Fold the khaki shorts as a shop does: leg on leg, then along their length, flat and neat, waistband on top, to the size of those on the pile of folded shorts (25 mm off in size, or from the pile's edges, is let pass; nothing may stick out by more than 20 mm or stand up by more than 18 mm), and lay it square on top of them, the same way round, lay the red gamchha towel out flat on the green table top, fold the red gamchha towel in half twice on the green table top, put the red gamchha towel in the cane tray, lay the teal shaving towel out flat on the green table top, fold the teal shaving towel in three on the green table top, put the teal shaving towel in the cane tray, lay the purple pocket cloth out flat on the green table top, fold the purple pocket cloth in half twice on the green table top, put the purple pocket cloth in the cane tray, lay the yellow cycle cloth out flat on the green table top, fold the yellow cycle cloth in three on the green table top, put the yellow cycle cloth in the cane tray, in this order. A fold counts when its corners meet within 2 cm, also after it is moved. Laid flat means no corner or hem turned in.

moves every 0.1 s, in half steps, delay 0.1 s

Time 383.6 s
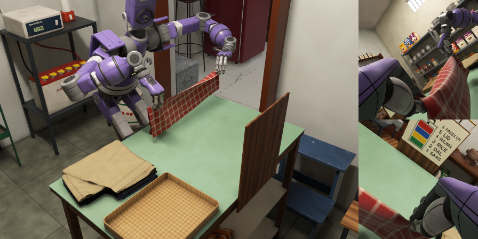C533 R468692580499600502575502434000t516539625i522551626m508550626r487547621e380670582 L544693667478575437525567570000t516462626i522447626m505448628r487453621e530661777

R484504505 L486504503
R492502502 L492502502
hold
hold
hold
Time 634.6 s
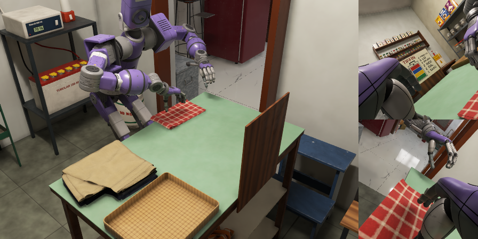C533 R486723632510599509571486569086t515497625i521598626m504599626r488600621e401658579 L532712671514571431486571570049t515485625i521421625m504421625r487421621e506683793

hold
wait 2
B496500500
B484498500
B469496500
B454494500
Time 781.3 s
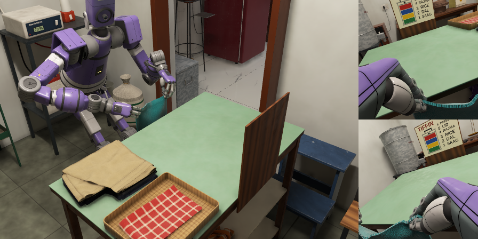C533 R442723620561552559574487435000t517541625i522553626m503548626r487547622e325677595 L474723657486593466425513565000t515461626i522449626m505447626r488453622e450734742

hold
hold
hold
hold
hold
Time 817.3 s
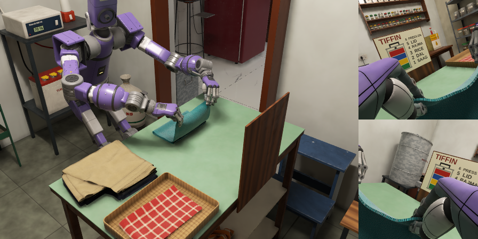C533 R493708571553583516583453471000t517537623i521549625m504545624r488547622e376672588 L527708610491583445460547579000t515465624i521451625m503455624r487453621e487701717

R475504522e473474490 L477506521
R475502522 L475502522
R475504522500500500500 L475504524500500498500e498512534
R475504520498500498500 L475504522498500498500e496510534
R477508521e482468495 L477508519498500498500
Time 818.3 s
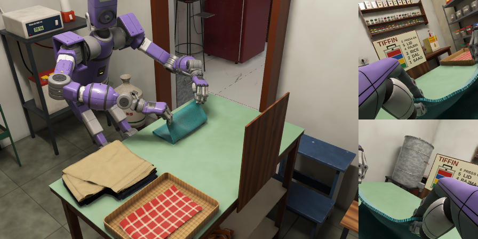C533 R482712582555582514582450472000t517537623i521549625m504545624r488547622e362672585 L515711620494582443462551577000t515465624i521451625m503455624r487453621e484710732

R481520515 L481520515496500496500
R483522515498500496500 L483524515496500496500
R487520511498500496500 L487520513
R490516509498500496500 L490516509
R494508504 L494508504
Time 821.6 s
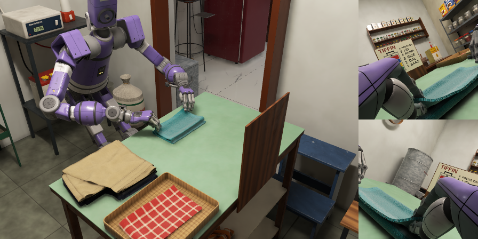C533 R468729594566575504574436479000t517537623i521549625m504545624r488547622e345702597 L502729632504575434469564570000t515465624i521451625m503455624r487453621e471721751

R513480489504500506500 L512480491504500506500
R513478489504500506500 L513478489504500506500
R513476487504500506500 L513478487504500506500
R513476485504500506500 L515476485504500504500
R515476485504500506500 L515476485504500504500
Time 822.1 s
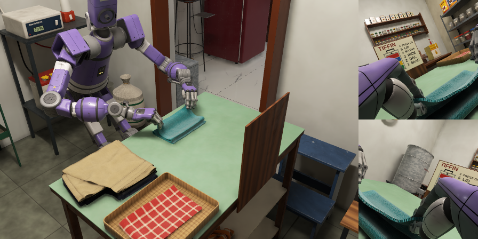C533 R472724591563578507577440476000t517537623i521549625m504545624r488547622e349694592 L505724629501578437466560573000t515465624i521451625m503455624r487453621e475719746

R513482489 L513482489504500504500
R508492494502500502500
R500508500500500500500 L500508500500500500500
R494520504498500496500 L494522504498500496500
R492528508496500494500 L490528509496500494500
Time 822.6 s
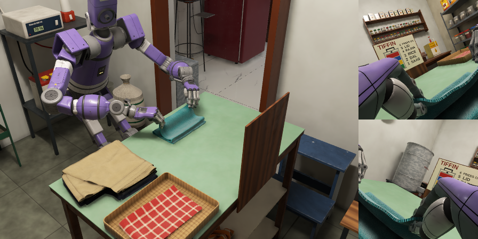C533 R473723589562578508577441476000t517537623i521549625m504545624r488547622e350692591 L507723628500578438466558574000t515465624i521451625m503455624r487453621e476718744

R491528511496500494500 L491526511494500494500
R489524511496500494500 L491524511494500494500
R488522509494500492500 L488522509494500494500
R490520509 L490518507496500494500
R492514506496500496500 L492512506498500496500
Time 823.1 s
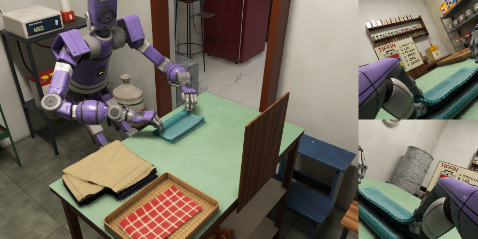C533 R470729592566575505574436479000t517537623i521549625m504545624r488547622e347701596 L504729630504575434469564571000t515465624i521451625m503455624r487453621e472721749

L496508504
hold
hold
hold
Rt502531486 L500498500t504468486
R500498500t501522491i499487494m501499498r499505500 L500496500t503477491i499513494m501501498r500495501
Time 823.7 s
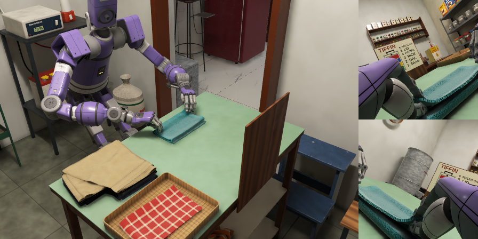C533 R470730592566575504574436479000t517537623i521549625m504545624r488547622e346703596 L504730631505575434469564570000t515465624i521451625m503455624r487453621e471721749

R500496500t499504498i500506500m500511500r500510500 Lt501494498i500495500m501488501r500490500
R500496500t498491501i499515501m500516501r499522502 L500496500t500507500i500485501m500483501r499482500
R500496500t496488501i496518501m500520501r500516501 L500496500t499510501i500482500m500480501r500486500
R500496500t498486502i498516499m500515501r500510499 L500494500t499512501i499483499m501485500r501491500
R500496500t499494501i499507499m500508500r501503498 Lt500506501i499493500m501492501r501494500
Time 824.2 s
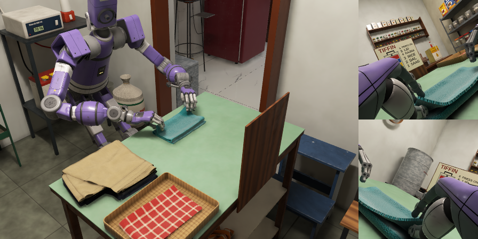C533 R470729592566575504574435479024t515527624i521566626m504565625r487567623e346702596 L504729631505575434470564570024t515473624i522434625m503434625r487436622e471721749

R500496502t500499500i499501499m500502500 L500496500t500501500m501498500
R498496502r500501500
R498496500i500499500 L500496502i500501500m500501500
hold
hold
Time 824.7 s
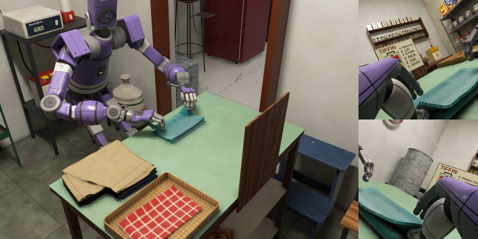C533 R470728592566575504574435479027t515526624i521568625m504567625r487568622e346702596 L504728631505575434470564570027t515474624i521432626m504432625r488432622e472721749

hold
R496500504 L494500502
R490500509 L488500509
R483498515 L483498515
R479496519 L479498519
R475496522502500502500 L477496519
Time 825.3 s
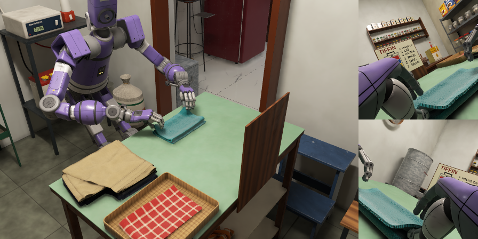C533 R467728594566575504574436479027t515526624i521568625m504567625r487568622e343703597 L501728633505575434469564570027t515474624i521432626m504433625r488432622e469722752

R477494519 L475494520502500502500
R481488517504500504500 L481488517504500504500
R487482513506500506500 L487482513506500508500
R492476506509500510500e499458476 L492476506509500510500
R496472502509500512500 L496470502509500512500
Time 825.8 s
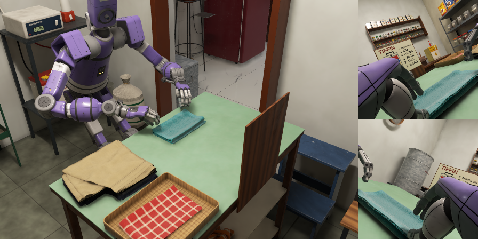C533 R462725599564577506576439477027t515526624i521568625m504567625r487568622e339699596 L496725638502577436467561572027t515474624i521432626m504433625r488432622e468722755

R502470496511500513500 L504468496509502512500
R508472492511500511500 L510472491509502512500
R513478489509500510500 L511478489509500510500
R512484491506498508500 L509484489506500508500
R506490496 L506492494504500504500
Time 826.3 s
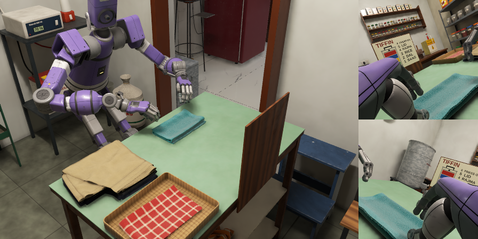C533 R464719598556582513581449472027t515526624i521568625m504567625r487568622e343689590 L497718636494582443462552577027t515474624i521432626m504433625r488432622e474719750

R502496498
hold
hold
R510500495498502506500 L506500492506500500500
R521500491497502514500 L513500481514500499500
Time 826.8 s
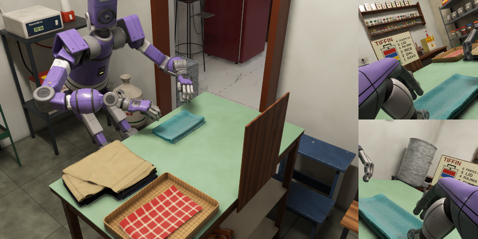C533 R465718597554583514582451472027t515526624i521568625m504567625r487568622e344688590 L498718635494583445462549578027t515474624i521432626m504433625r488432622e475718748

R533502486495502522500 L520500471522498499500
R539504484494502528500 L522506465530498500500
R539506484494502532500 L522508463534498500500
R537510484494500532500 L522510467534498498500
R533514486494500532500 L518512471532498496500
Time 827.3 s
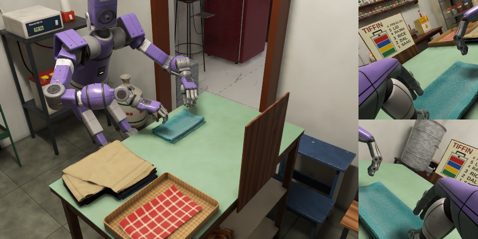C533 R473720593532594509592471473026t515526624i521568625m504567625r487568622e360682587 L504720628495595468461528588027t515474624i521432626m504433625r488432622e482712732

R529516488492502533500 L514516473532498498500
R525518490492502533500e570476506 L513520475532498498500
R524522493492502533500 L511522477532498498500
R520524493494502532500 L509522481532500498500
R514526495494502530500 L507524488530500498500
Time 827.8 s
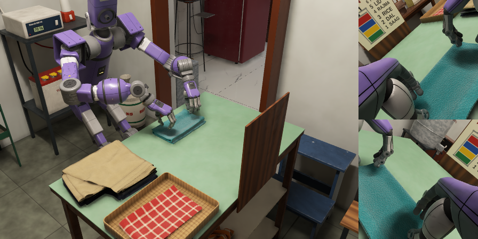C533 R478726590503600503596498472026t515526624i521568625m504567625r487568622e379677589 L507725623497600496460502592027t515474624i521432626m504433625r488432622e485704716

R508532498495502518500 L504532492520500499500
R504538498 L502538496
R502538498 L502536500
R502528500 L502530500
R500516500 L500518500
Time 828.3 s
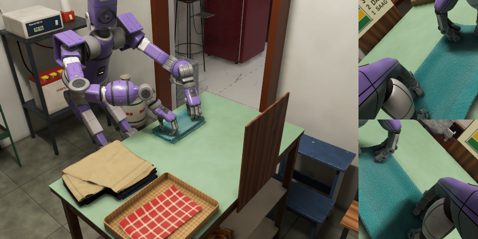C533 R479734589495600501596505472026t515526624i521568625m504567625r487568622e384680591 L508734622498600505460494592027t515474624i521432626m504433625r488432622e484704712

R500506500
L500504500
Li501500500
L498504500
R494502504 L494504504
R490502509i501500501 L490504509
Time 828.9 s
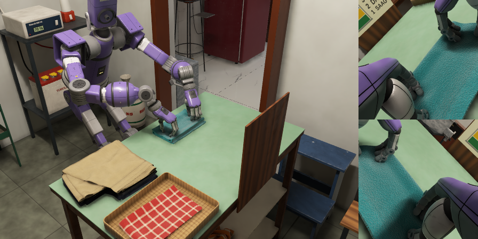C533 R479734590495600501596505472026t515526624i521567625m504567625r487568622e383680591 L507734622498600505460495592026t515474624i521433625m504433625r488432622e484704712

R483504515 L483504515
R477504519 L477504521t500500501
R475504522t501500500 L475504524m499500500
R475504522e480496493 L475504524
R475504522 L475504522502500500500t500501500
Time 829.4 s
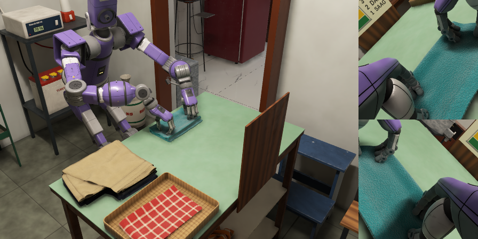C533 R474734594496600501596504471026t515527624i522567626m504567625r487568622e379680590 L502734626498600504460495592025t515473625i521433625m504432625r488432622e483707717

R473504522 L475504522
R473504522i499500499 L475504522
R473504522 L475504524t500502500i499500500
R473504522 L475504524
R475504524i500499500 L475504524m501500501
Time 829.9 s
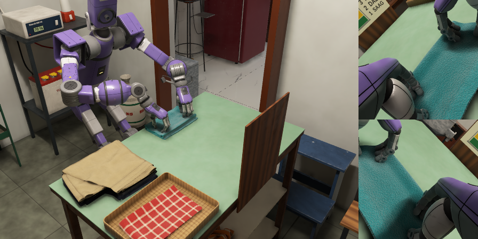C533 R468734599496600501596504471026t515527624i521568625m504567625r487568622e373680588 L496734632498600505460495592026t515474624i521433625m503432625r488432622e483709723

R475502522 L475504522
R473504522 L475504524t501501500
R473504522t500499501 L475504524i501500500
R475504522 L477504521
R479504517 L481504517m500501500
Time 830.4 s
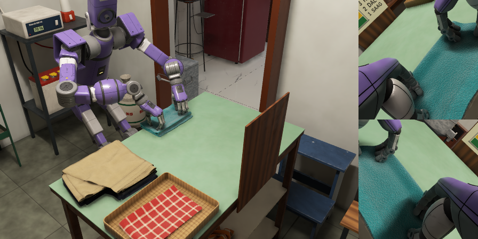C533 R462734605496600501596504472026t515526625i521567625m504567625r487568622e369681588 L490734637498600505460495592027t515474624i521432625m504432626r488432622e482711727

R485504513t499500500 L485504515
R490504507 L490504509t500501500m500500499
hold
Rt500499500
L498504502
R498502502
R498500502 L498500502
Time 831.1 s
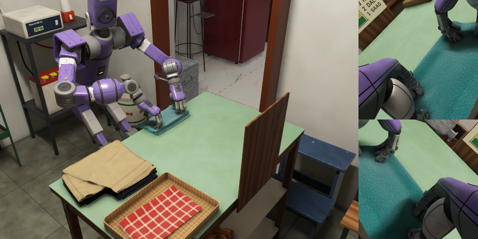C533 R460734606496600501596505472026t515527625i521567625m504567625r487568622e368681588 L489734639498600505460495592027t515474624i521432625m504432625r488432622e482712729

R498496502e502490498 L498496502i500501500m499501500
R498490500 L498492500
R500486500i501499500 L500486500m499501501
R500484500i501500500 L500482500t499500500m500500501
R502482500 L500482500t500499500
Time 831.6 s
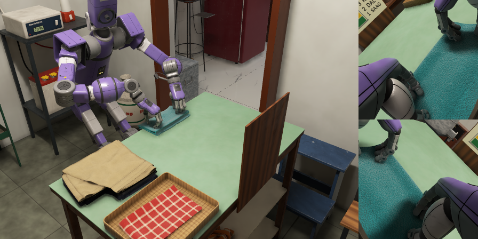C533 R460732607495600501596505472026t515526625i521567625m504567625r487568622e368679587 L488732639498600505460494592026t515474624i521433625m503433625r488432622e482711728

R500486500i500501500 L500486500
R500490500 L500490500i500499500
Ri499500500
hold
hold
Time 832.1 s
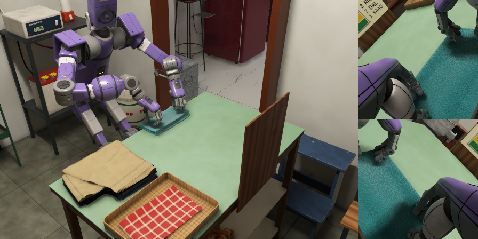C533 R460730606495600501596505472026t515526625i521567625m504567625r487568622e368678587 L488729639498600505460494592026t515473624i521433625m504433626r488432622e483710728

R496496502500498494500t500495500i500505500m500505500r500505500 L496496504494500498500t500506500i500495500m500494499r500495500
R490490505497498486500t500489500i500511500m500511500r500511500 L492490508486502495500t500511500i500489500m500489499r500489500
R483484509495496478500t500486500i500514500m500514500r500512500 L489486515477502491500t500514500i500486500m500486500r500488500
R479482511494496472500r500510500 L487482519473504490500r500490500
R477486513494496468500r500506500 L485484521471506490500t500506500
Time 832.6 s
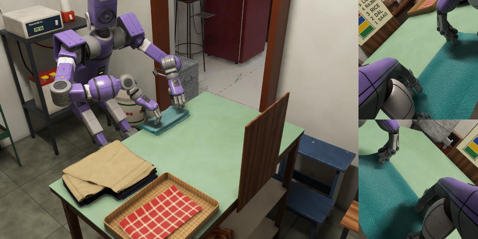C533 R458727608507600499596493474049t514515625i521579625m504579625r487579622e359679586 L487727641502600493461507592049t515485624i521421625m504421625r488421622e481713736

R477488513494494468500i500502500 L485488521471506490500e486510571
R477494513494494470500 L483496521469504490500
R477498513496494470500 L483498523469504490500
R475504514496496468500 L481502525469506490500
R471506514494496468500 L481506525469506490500
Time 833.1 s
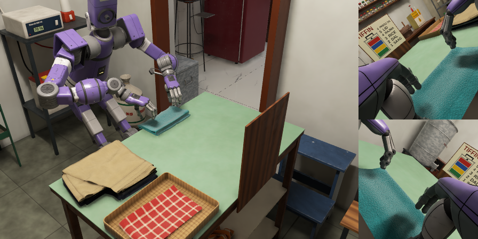C533 R453725611534594495592466479056t514511625i521582625m504582625r487583622e344684589 L483725645510594467467535588056t515488624i521418625m504418626r488418622e476716755

R469508516494496468500 L479510525469504490500
R471510516494494468500 L479510525471504490500
R475512514494494468500 L481512523471506490500
R477514511494496468500e456528529 L483514521469506490500
R481518511492496468500e460534530 L485520517469506490500
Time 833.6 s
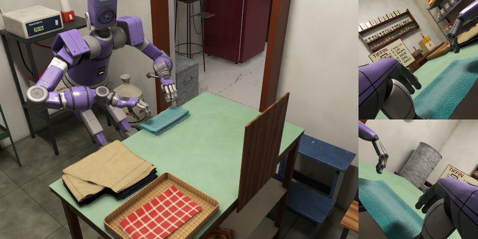C533 R447726615559580492579440485056t514511625i521582625m504582625r487583622e329691595 L478726651516580442476560577056t515488624i521418625m504418626r488417622e462718772

R485524509492494468500 L489526515471504490500
R490534507494494468500 L493536510471504490500
R492544504494496470500 L494544508473504490500
R500546500495498478500e485566553 L500544500480504493500
R509540489497498486500e502552538 L512538491486502495500
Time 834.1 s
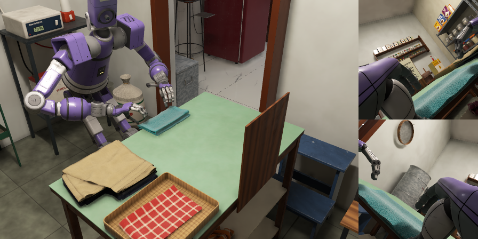C533 R444734617578562491561421492056t514511625i521582625m504582625r487583622e322705607 L476734653519562424485579560056t515488624i521418625m504418626r488417622e447724777

R525526478498498492500e517534517 L525526478492502498500
R534512470 L536512470
R534502472 L534502470500500500500
R527500476 L527500476
R515498487 L515500487
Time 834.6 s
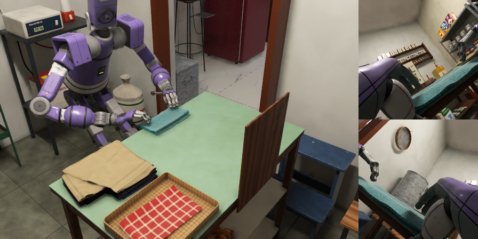C533 R451739611581557491557418494056t514511625i521582625m504582625r487583622e328711608 L483739647519557420486582556056t515488624i521418625m504418626r488417622e452726770

hold
hold
R500500500
hold
Rt501505500i500495500m500495500r500495500 Lt500493500i500505500m500505500r500505500
R500498500 L500498500
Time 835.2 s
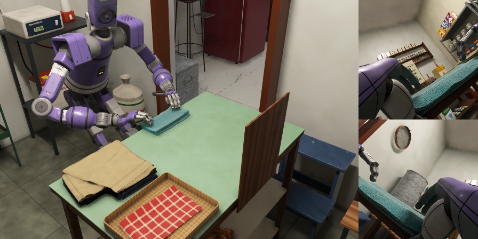C533 R452738610581558491557418494055t515512625i521581625m504581625r487582622e328711608 L484738646519558421486582556054t515488624i521418625m504419626r488418622e453726769

Rt500505500i500495500m500495500r500495500 L498496500i500505500m500505500r500505500
R500496500t500505500i500495500m500495500r500495500 Lt500496500i500505500m500506500r500505500
R498496500i500495500m500495500r500495500 L500496500t500496500i500505500m500506500r500505500
R498496500t500504500i500495500m500495500r500495500 L500496500i500505500m500506500r500505500
R500496500t500505500i500495500m500495500r500495500 L500496500t500496500i500505500m500506500r500505500
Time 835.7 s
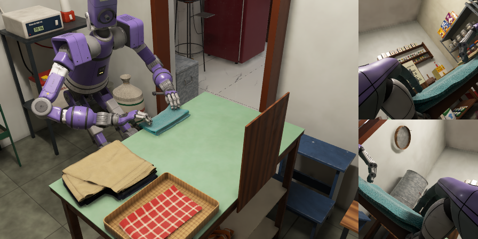C533 R452738610581558491557418494039t515519625i521573625m504573625r487574622e328711608 L484737646519558421486582556037t515479624i521427625m504428626r488427622e453726769

R500496500t500505500i500495500m500495500r500495500 L500498500t500496500i500505500m500506500r500505500
R500496502t500505500i500495500m500495500r500495500 L500496500t500496500i500505500m500506500r500505500
Rt500506500i500495500m500495500r500495500 Lt500495500i500505500m500506500r500505500
R500498500t500501499i500495500m500495500r500495500 L500496502t500495500i500505500m500506500r500505500
R498496500i500495500m500495500r500495500 L498496502t499500500i500505500m500506500r500505500
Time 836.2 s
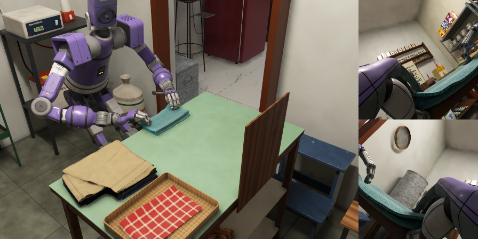C533 R452737610581558491557418494027t516523625i521565625m504565625r487566622e328711608 L484737646519558421486582556025t516476625i521434625m504437626r488434622e453725770

Ri500495500m500495500r500495500 Li500505500m500506500r500505500
R498496502i500495500m500495500r500495500 L498496500i500505500m500506499r500505500
Ri500495500m500495500r500495500 Li500505500m500507499r500505500
R498498502i500494500m500495500r500495500 L498498502i500506500m500506500r500505500
R498498502i500494500m500494500r500495500 L498498502i500506500m500506500r500505500
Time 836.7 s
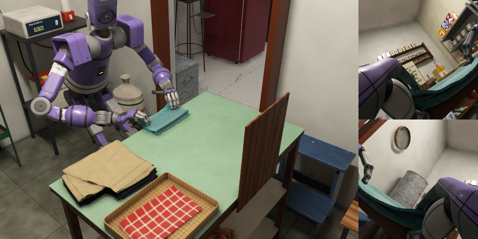C533 R452736610581558491557418494020t516523624i521558626m504558626r487559622e327710608 L483736647519558421486582556019t515477625i521442626m503445626r488442622e453725770

R498496502i500494500m500494500r500494500 L498498502i500506500m501506500r500505500
R498496502i500493499m500494499r500494500 L498498502i500506500m501507499r500505500
Ri500493499m500494499r500494500 L498498502i500507499r500506500
R496498500i500493498m500494499r500494500 L498498502i500507498r500506500
R496498500m500494499 L498498502t501482497i499509497m500506497r500505500
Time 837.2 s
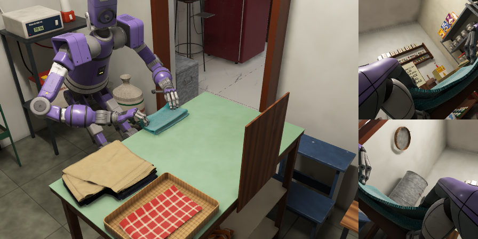C533 R451735611581557491557418494014t515522624i521551626m504551626r487550622e327710608 L483735647519557420486582556014t515478625i522449626m504450627r488450622e453725771

Rt501515497i499492497m500496498 L498500502t503468491i498515494m501510495
Rt502529492i498486494m501494496 Lt505459484i497520490m501513493
R500500500t503538486i498480490m501491494 L500502502t504462484i496522489
Rt503535486i497479489m501489494 Li495520490
Rm501488494 Lt505463484i496522489
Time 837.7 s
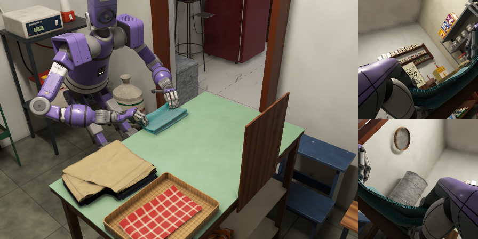C533 R451735611582557491557418494004t515531623i521550625m503549625r487548622e327710608 L482735647519557420486582556004t514470624i522451625m504451626r487453622e452725771

Rt504533486i497477488
Rt504534486m502487494
Rm500487494
R500500498502500502500 L502498500
R502490496504500506500t503534485 L504488498504500504500
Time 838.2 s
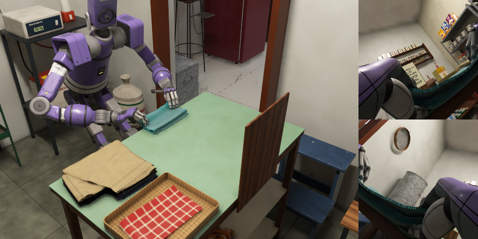C533 R451734611581557491557418494003t516531624i522551626m504549626r487548622e326710608 L482734647519557420486582556004t514470624i522451625m504451627r487453622e453725771

R506474494506500508500 L508476496509500510500
R510458491511500511500 L512460493511500513500
R511450489511500513500t504534485 L513448489511500513500
R513450487509500513500 L515446487511500511500t505463483
R515450485509500512500 L517448487509500510500
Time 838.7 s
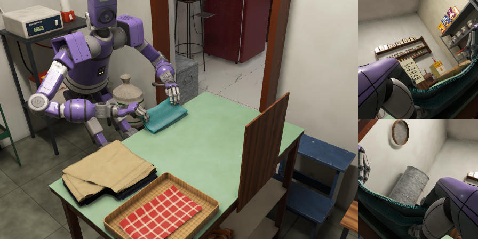C533 R453725609576565496564425487003t516531624i522550626m503548626r487548622e329699600 L485725645513565426479575562004t514470624i522451625m504451627r487453622e464719769

R517450483509500510500 L519450487508500508500
R519448481506500508500 L521448483506500508500
R519452481506500508500 L523450483506500508500
R521452481506500508500 L523452483506500508500
R521452481506500508500 L523452483506500508500
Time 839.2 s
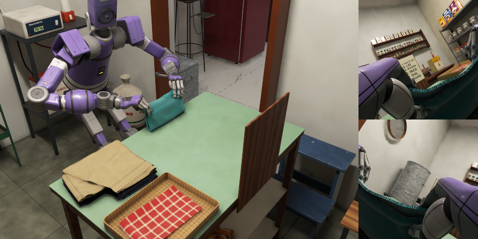C533 R458713605571571501569430482003t516531624i522550626m503548626r487548622e335687592 L490713641509571430474570567004t514470624i522451625m504451626r488453622e476710764

R521452479504500508500 L523452481506500508500
R521452479504500506500 L523450481
R521452481504500504500 L523450483504500504500
R521452481502500504500 L523450483504500504500
R521454481502500506500 L523454483504498506500
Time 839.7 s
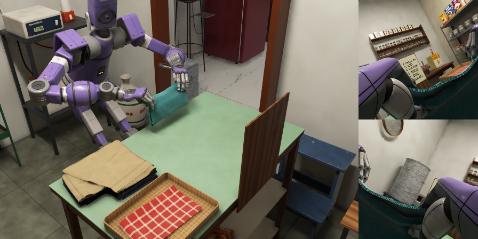C533 R464701600568574504573434480003t516531624i522550626m503548626r487548622e340677588 L495701636505574433471565570004t514470624i522451625m504451626r488453622e485703757

R523452481504500506500 L523454481
R523454481504500504500e521450491 L523454481504500504500e528466472
R521454479504500504500e522450493 L525452480504500504500
R521456481502500504500 L523454483504500504500
R517466485502500504500 L517466485502500504500
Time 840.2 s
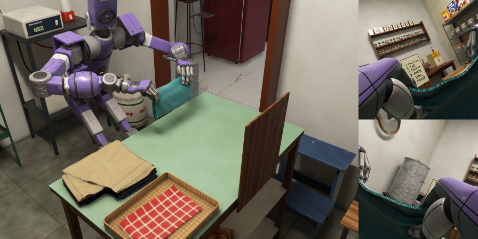C533 R469689595565576506575438478003t515531624i522550626m503547626r487548622e346665585 L501689631503576435468562572004t514470624i522451625m504452626r488453622e491695750

R511478489 L512476491
L508488496
R500498498500500502500 L502496500502500500500
hold
hold
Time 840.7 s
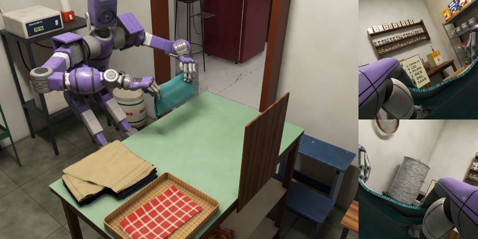C533 R471686593564577507576439477003t515531624i522550626m503547626r487548622e348661585 L502686630502577436468561573004t514470624i522451625m504452626r488453622e492693747

hold
hold
hold
hold
hold
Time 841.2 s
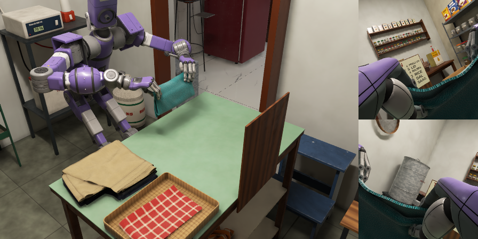C533 R471686593564577507576439477003t515531624i522550626m503547626r487548622e348661585 L502686630502577436468561573004t514470624i522451625m504452626r488453622e492693747

hold
hold
hold
hold
B501498500
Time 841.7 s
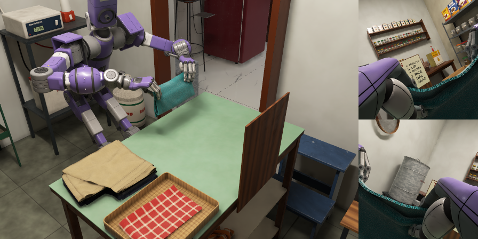C533 R471686594564577507576439477003t515531624i522550626m503547626r487548622e348661585 L502686630502577436468561573004t514470624i522451625m504452626r488453622e492693747

B502496500
B504492500
B505489500
B506486500
B507483500
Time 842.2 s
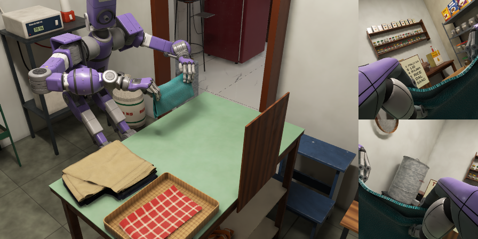C533 R469686589564577507576439477003t515531624i522550626m503547626r487548622e346661581 L501686625502577436468561572004t514470624i522451625m504452626r488453622e491693743

B509480500
B510478500
B511475500
B512473501
B514470501
